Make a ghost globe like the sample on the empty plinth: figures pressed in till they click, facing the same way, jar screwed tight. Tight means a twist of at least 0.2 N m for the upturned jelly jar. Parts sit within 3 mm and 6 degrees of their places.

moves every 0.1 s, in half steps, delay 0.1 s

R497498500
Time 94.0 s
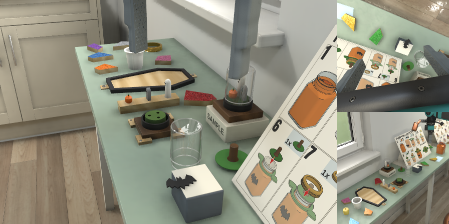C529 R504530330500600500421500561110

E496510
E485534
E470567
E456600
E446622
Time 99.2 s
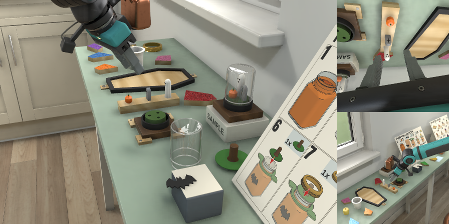C529 R480573436541585532438500579040

R479576494
R477590494
R484582495502502501500
R490566497
R495540496
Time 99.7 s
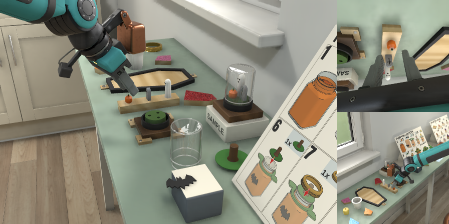C529 R477588435541585532439500579034

R497518498500500500500
hold
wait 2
R500500500
R500500500500500500466
hold
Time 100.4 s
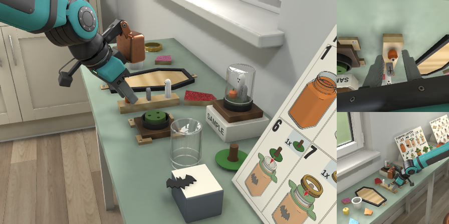C529 R477591435541585532439500579034

R500500500
hold
R498496499
R498484499
R500468497
R505448491
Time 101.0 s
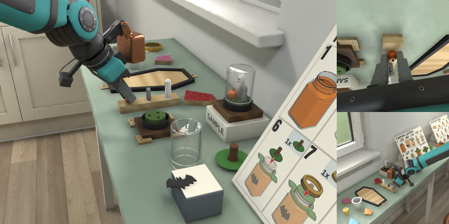C529 R477591435541585532439500579016

R513436477
R528438451
R542448423
R553466405
R556484399
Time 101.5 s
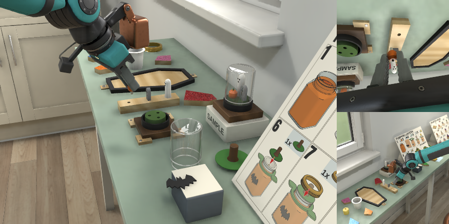C529 R480581429541585532439500579016

R551500408
R543514425
R528522451
R514526473
R503518490
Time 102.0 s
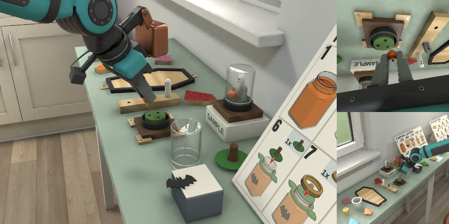C529 R490581412541585532439499579016

hold
hold
hold
R498500499
R498502499
R500508497
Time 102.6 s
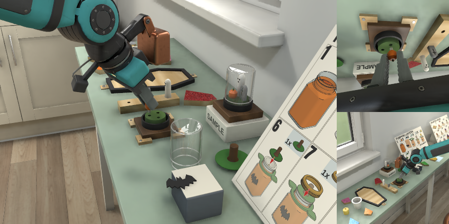C529 R490584411541585532439500579016

R500510497
R498512499
R498512499
R498514499
R498514499
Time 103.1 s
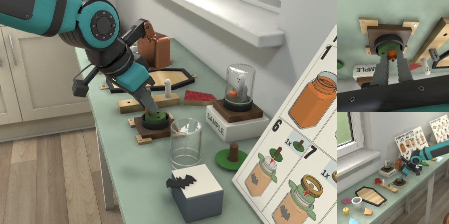C529 R491586411541585532439500579016

R498514499
R498510499
R498510499
R498508499
R498504499
R498498499
R498494499
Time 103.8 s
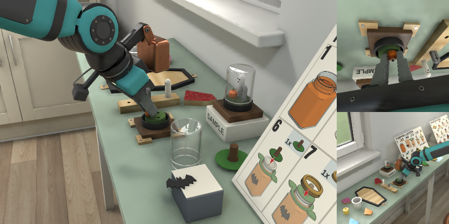C529 R490588411542585533439500579016

hold
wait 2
R498496499
R498498499500500500510
R498498499500500500509
hold
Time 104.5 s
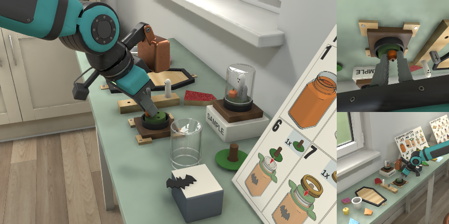C529 R490588411541585532439500579020

hold
R498496499
R498480499
R499460504501504498500
R499448524501510498500
R495446552501518498506
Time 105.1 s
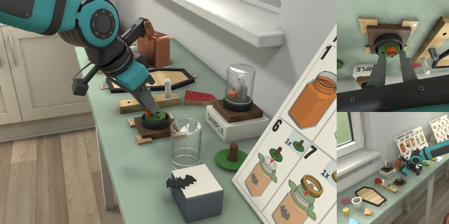C529 R490584411542585532440500580025

R492460584500524500500
R491476606500526500500
R491496616499528497500
R491512611501528498500
R491532586501526498500
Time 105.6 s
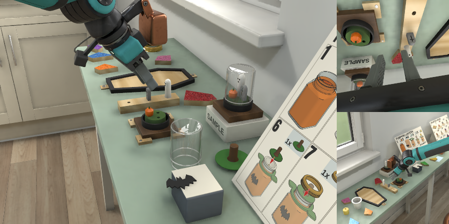C529 R489579429547585524454500589031

R495550555501526498500
R497552525501522498500
R499546508501516498500
R500528500
hold
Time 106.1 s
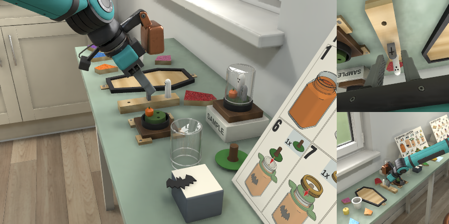C529 R489588438551584517468501595031

R501502498502502501500
hold
R498498499
R498498499500500500500
R498498499500500500469
hold
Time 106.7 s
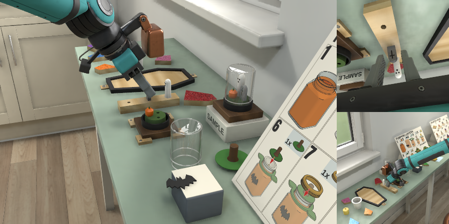C529 R489589438551584517469500595031

hold
hold
R499490497
R499474497
R501452492
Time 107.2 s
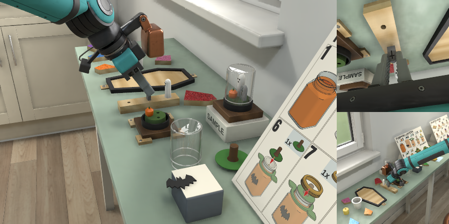C529 R489589438551584517469500595014

R504430480
R511422453
R518430420
R523450390
R527472372
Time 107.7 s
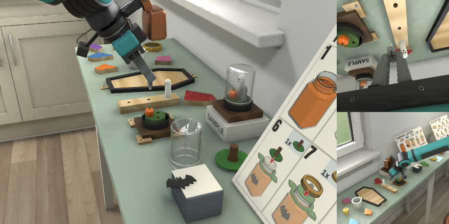C529 R491576431551584517469500595014

R525496378
R522518396498500499500
R515532427
R507538458
R502530480
